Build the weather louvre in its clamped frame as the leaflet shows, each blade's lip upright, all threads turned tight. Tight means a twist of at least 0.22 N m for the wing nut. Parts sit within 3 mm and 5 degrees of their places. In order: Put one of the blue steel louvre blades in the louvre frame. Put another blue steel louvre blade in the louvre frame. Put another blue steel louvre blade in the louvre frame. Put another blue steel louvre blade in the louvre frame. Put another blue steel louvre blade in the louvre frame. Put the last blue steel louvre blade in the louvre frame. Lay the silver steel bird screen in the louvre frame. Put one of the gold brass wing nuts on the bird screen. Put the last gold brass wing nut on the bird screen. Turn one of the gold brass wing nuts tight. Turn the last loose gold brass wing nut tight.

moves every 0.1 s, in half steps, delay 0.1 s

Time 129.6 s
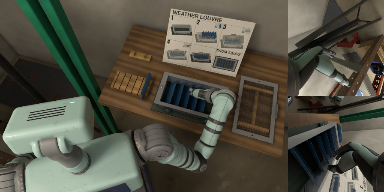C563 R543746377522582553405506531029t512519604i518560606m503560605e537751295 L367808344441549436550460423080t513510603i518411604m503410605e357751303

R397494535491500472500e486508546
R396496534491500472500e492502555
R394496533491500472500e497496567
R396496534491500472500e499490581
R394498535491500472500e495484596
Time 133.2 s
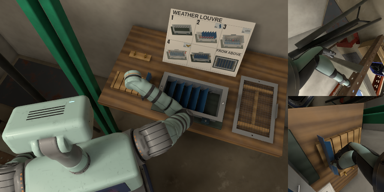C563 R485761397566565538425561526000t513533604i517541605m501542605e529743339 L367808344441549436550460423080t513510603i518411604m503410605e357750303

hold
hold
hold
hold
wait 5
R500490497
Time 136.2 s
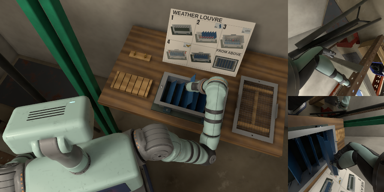C563 R549737375520582554402512518000t514533604i518541605m504542605e548741296 L367808344441549436550460423080t513510603i518411604m503410605e357750303

R597500465505496517500
R590504468505496517500
R584506470503498515500
R569514476502498510500
R552520480501498506500
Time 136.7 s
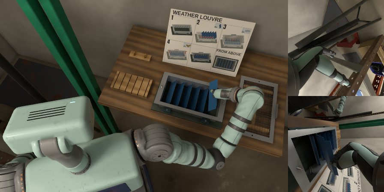C563 R574739367504582558401495514000t514533604i518541605m504542605e555734292 L367808344441549436550460423080t513510603i518411604m503410605e357750303

R534516486e502496507
R519510489
R507504495
R500500497
hold
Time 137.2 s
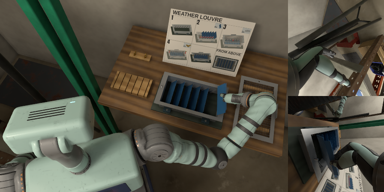C563 R581742365502582558401493514000t514533604i518541605m504542605e555733293 L367808344441549436550460423080t513510603i518411604m503410605e357750303

hold
R494504501499490502500
R491512505497482503500
R493512502499486502500
R496510499
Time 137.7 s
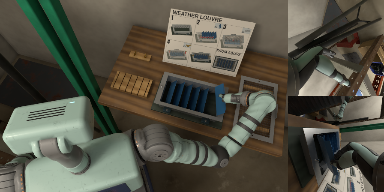C563 R580745366496582557400492505000t514533604i518541605m504542605e557732294 L367808344441549436550460423080t513510603i518411604m503410605e357750303

R497508497
R497508497
hold
R500498497
hold
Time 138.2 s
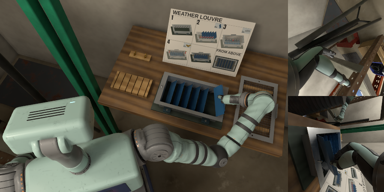C563 R579747366496582557400492504000t514533604i518541605m504542605e556733295 L367808344441549436550460423080t513510603i518411604m503410605e357750303

hold
R503496493500510500500
R509496489500520500500
R504496488500524500500
R499498489500524500500
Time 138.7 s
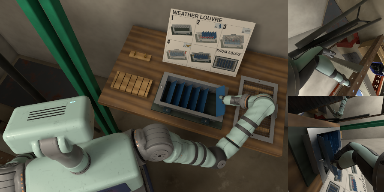C563 R581748364503582557402492517000t514533604i518541605m504542605e553736293 L367808344441549436550460423080t513510603i518411604m503410605e357750303

R495500493500520500500
R493502497502516501500e478526502
R493504499
R493506499500502500500
R490508500
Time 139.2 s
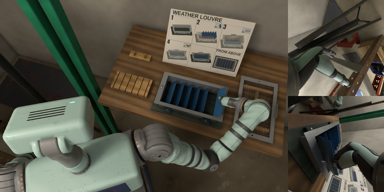C563 R580749364509582556405491528000t514533604i518541605m504542605e549741292 L367808344441549436550460423080t513510603i518411604m503410605e357750303

R486512502
R485516503
R482520503
R479524504
R479526504
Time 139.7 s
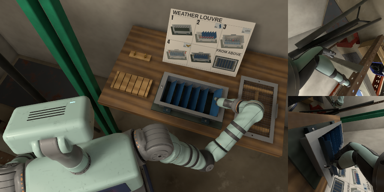C563 R576755365509582556405491529000t514533604i518541605m504542605e544745293 L367808344441549436550460423080t513510603i518411604m503410605e357750303

R482522503
R485518503
R487514503
R492510501
hold
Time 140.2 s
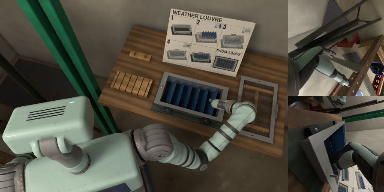C563 R572761366509582556405491528000t514533604i518541605m504542605e539749294 L367808344441549436550460423080t513510603i518411604m503410605e357750303

hold
hold
R497500497e495504506
R497502497
hold
R498500499
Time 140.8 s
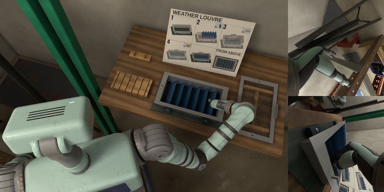C563 R572761367509582556405491528000t513533604i518541605m504542605e538749295 L367808344441549436550460423080t513510603i518411604m503410605e357750303

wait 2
Rt502515494i499489495m500495497
Rt500499500i500499500m500499500
Ri500501500m500501500
Rt500499500i499502500m500502500
Rt500499500i500505501m500502500
Rt500498500i500504500m500503500
Rt500492500i500513499m500510500
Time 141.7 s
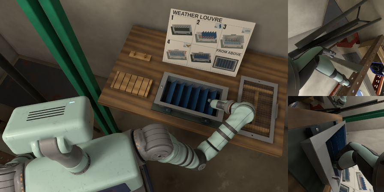C563 R572762367509582556405491528001t513530604i518543606m504544605e538750295 L367808344441549436550460423080t513510603i518411604m503410605e357750303

Rt500490500i500517499m500511500
Rt500493500i500515499
Rt500493500i500506499
Rt500493501i500499500
Rt500492501m500501500
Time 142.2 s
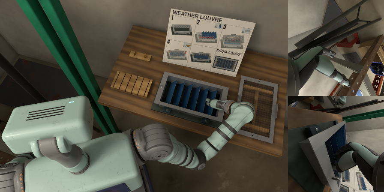C563 R571762367510582556405492528019t513526604i518557605m504556605e538750295 L367808344441549436550460423080t513510603i518411604m503410605e357750303

hold
Rt499491501
R504494495
R504488495t499490501
R505476497498500499500t500490501
R510460498494500498500
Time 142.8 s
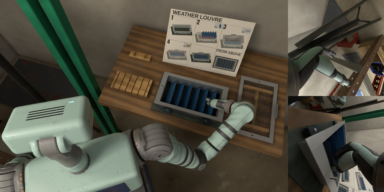C563 R572759367510583555405492529024t512520604i518556605m504556605e540749294 L367808344441549436550460423080t513510603i518411604m503410605e357750303

R514452501487502497500t500496500
R525450504479504494500t500500501
R533456506473506491500t500505500e557446512
R539470509472506490500t500506500e552446521
R544484510471504492500e545444526
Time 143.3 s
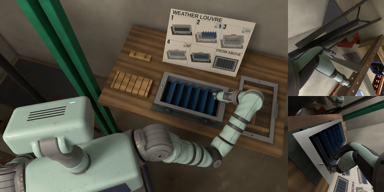C563 R580749368517591537406505533024t513520605i518556605m504556605e554735296 L367808344441549436550460423080t513510603i518411604m503410605e357751303

R547490509469506490500e540444533
R549494509469506488500
R549496509470506489500
R545500508472506490500
R541510507472506490500
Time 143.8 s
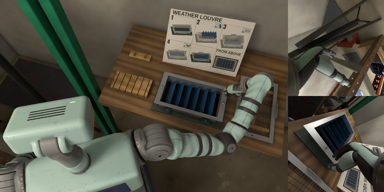C563 R594749370526596507409522534022t513522605i518556605m504556605e563720307 L367808344441549436550460423080t513510603i518411604m503410605e357750303

R536524506476506491500
R529538505481504492500
R519546505485502493500
R512548502491500495500
R506538499497500497500
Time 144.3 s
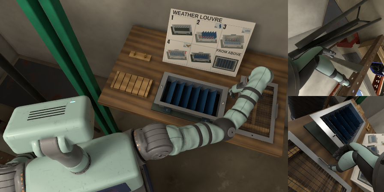C563 R602761371531594489411533532022t513522605i518556605m504556605e562718318 L367808344441549436550460423080t513510603i518411604m503410605e357750303

R500524497
R497510497
hold
R497498497
hold
hold
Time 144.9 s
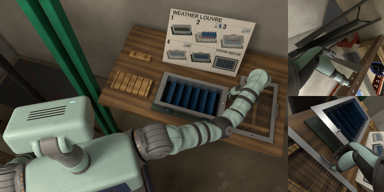C563 R602765371532594489411534532022t513522605i518556605m504556605e561719319 L367808344441549436550460423080t513510603i518411604m503410605e357750303

R506510499t500506499i500496500m500496500
R510522500
R507520501t500505500i500496500m500496500
R504512498t500503500i500496500m500495500
R501504496t500503500i500496500
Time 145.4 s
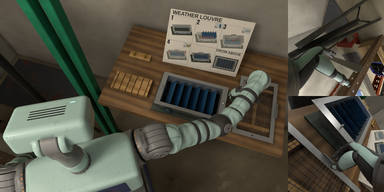C563 R604770372532594489411534532012t513527604i518552605m504551605e560719323 L367808344441549436550460423080t513510603i518411604m503410605e357750303

Rt500504500i500495500m500495500
Rt500504500i500495500m500495500
Rt500504500i500495500m500495500
Rt500504500i500495500m500495500
Rt500505498i500497498m500499499
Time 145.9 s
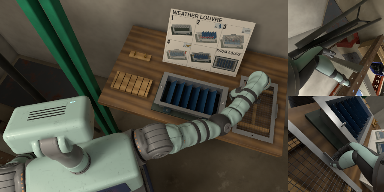C563 R604770372532594489411534532002t513531605i518545606m504545605e560719322 L367808344441549436550460423080t513510603i518411604m503410605e357750303

Rt502517493i499490495m500496497
Rt504527486i498484491m500492495
Rt504528484i498483490m500491494
Rt504528485i498482491m501490495
Ri497483491
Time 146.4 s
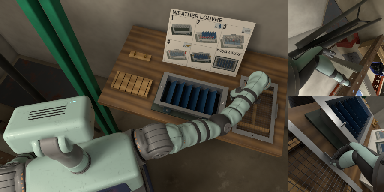C563 R604770372532594489411534532000t513534604i518543604m503544604e560719322 L367808344441549436550460423080t513510603i518411604m503410605e357750303

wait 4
R497494497
hold
hold
Rt505528484i498484491
Rt504528484
hold
hold
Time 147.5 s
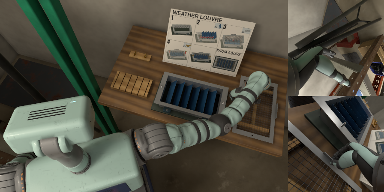C563 R604770372531594489411533532000t514533604i517542604m506544605e560719322 L367808344441549436550460423080t513510603i518411604m503410605e357750303

Rt503528484
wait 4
R498490496500500497500
R498486496498500496500
R498480496498500496500
R497474497498500496500e500502500
R497462497498500493500
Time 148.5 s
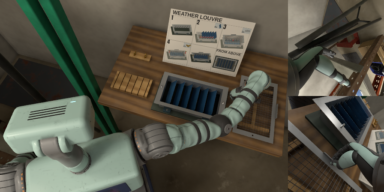C563 R604767371533594488412535531000t513533604i517542604m506544605e560719321 L367808344441549436550460423080t513510603i518411604m503410605e357750303

R497452497498500493500
R497444497
R498438496498500496500
R497434497
R493434499500504497500
